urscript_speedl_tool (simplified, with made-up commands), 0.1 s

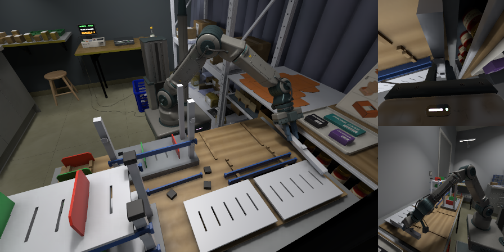R 444 520 555, 27 78 -56, 96 -17 23, 19. Base. Camera 1420, -1 63 78, 100 1 0

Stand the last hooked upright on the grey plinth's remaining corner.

speedl(in_tool([-0.101, -0.178, -0.200, 0.74, 0.43, 1.01]), a=5)
rq_move(254)
set_base([0.000, 0.000, 0.00])
